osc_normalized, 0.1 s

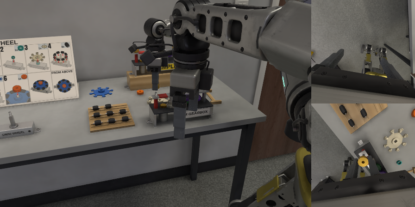R 522 -112 158, 0 0 -100, 27 -96 0, 28. L 317 251 257, 0 0 -100, 0 -100 0, 110. Base. Camera 214 725 542, 31 -83 -46, -94 -34 0

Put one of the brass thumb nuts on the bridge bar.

[-0.001, -0.004, -0.027, 0.000, 0.000, 0.000, 0.99, 0.000, 0.000, 0.000, 0.000, 0.000, 0.000, -1.00, 0.000, 0.000, 0.000]
